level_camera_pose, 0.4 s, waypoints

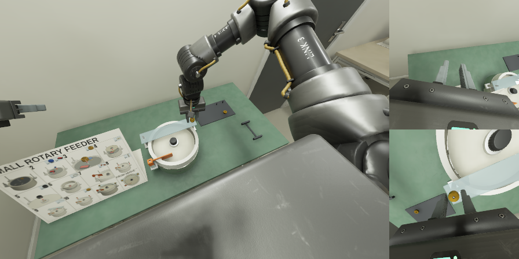R -12 504 399, 0 100 0, -98 0 -21, 32. L -517 309 292, -1 68 73, 100 0 1, 27. Base. Camera 1477, 0 83 56, 100 0 0
R497626350500600500402500479032 L371577323499568573600500501027 B500500500

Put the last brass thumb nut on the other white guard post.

R497626350500600500402500479000
